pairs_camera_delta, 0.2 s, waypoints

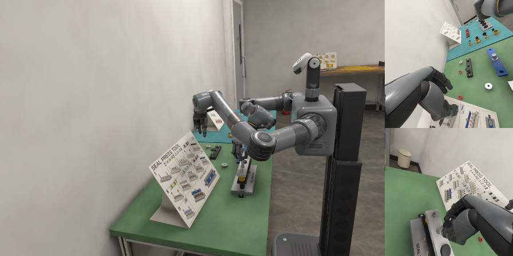R 244 141 1224, 9 95 30, -92 20 -33, 14, tips 17 31 123, 25 62 125, 6 61 124, -14 42 56. L 57 23 1313, 10 94 33, 19 31 -93, 37, tips 16 -20 123, 26 -73 124, 6 -73 125, -13 -40 67. Base. Camera 721, -10 -94 -33

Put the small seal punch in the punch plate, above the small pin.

R: position x=+2 y=+14 z=+5 grip=-14 thumb thumb_x=+2 thumb_y=+18 thumb_z=-6 index index_x=-1 index_y=-11 index_z=-4 middle middle_x=+0 middle_y=-8 middle_z=-4 ring ring_x=+0 ring_y=+0 ring_z=+0 | L: position x=+0 y=+0 z=+0 grip=-1 thumb thumb_x=+0 thumb_y=+1 thumb_z=+0 index index_x=+0 index_y=-1 index_z=+0 middle middle_x=+0 middle_y=+0 middle_z=+0 ring ring_x=+0 ring_y=+0 ring_z=+0 | base forward=+0 left=+0 turn_left=+0.0
